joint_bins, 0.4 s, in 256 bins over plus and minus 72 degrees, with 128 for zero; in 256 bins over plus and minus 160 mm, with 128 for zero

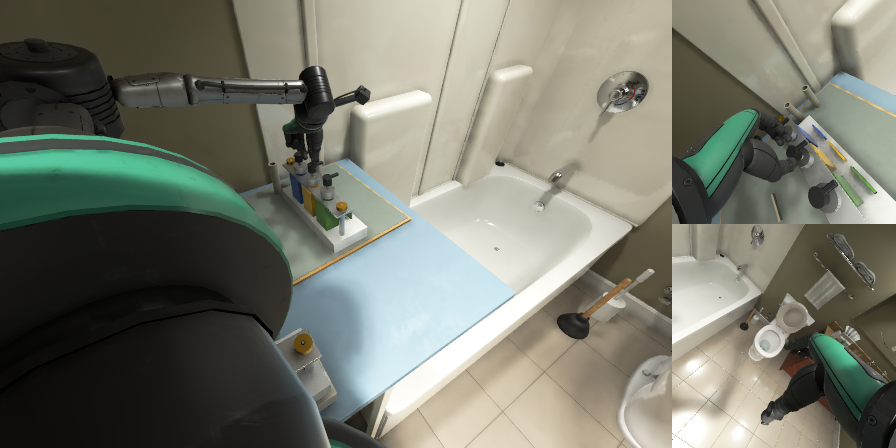R joints 97 72 -43 93 81 -107 16, 423 -420 512, 0 0 -100, 100 0 0, 96, tips 15 -12 123, 21 106 124, 4 106 125, -13 107 122, -28 104 102. L joints 14 99 -20 107 55 -81 95, 406 570 211, 2 6 -100, -28 -96 -6, 26, tips 15 -28 125, 24 -67 126, 7 -70 126, -10 -41 66, -22 -39 60. Torso joints 352. Base. Head 50 42. Camera 68 64 554, 46 57 -69, 76 -65 -3

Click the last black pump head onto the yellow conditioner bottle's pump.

128 128 128 128 128 128 128 255 128 128 128 128 128 128 128 128 128 128 128 128 128 128 128 128 128 128 128 128 128 128 74 128 128 128 128 128 128 128 130 127 128 128 128 128 128 128 128 128 128 128 128 128
